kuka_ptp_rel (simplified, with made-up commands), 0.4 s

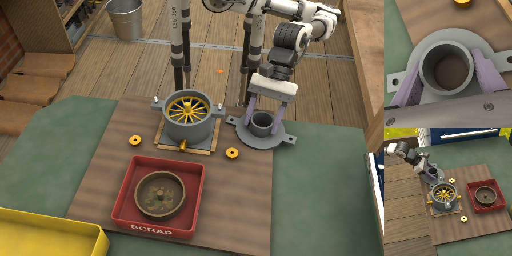R joints -97 72 77 136 104 70 -14, 663 124 42, 63 -25 -74, -36 -93 0, 59. Torso joints 501. Camera 1198 7 665, -64 -7 -77, -7 100 -3

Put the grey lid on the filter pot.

PTP_REL {A1 0.39, A2 0.71, A3 -1.27, A4 -0.10, A5 -1.11, A6 0.45, A7 -0.35}
GRIP(49.8)
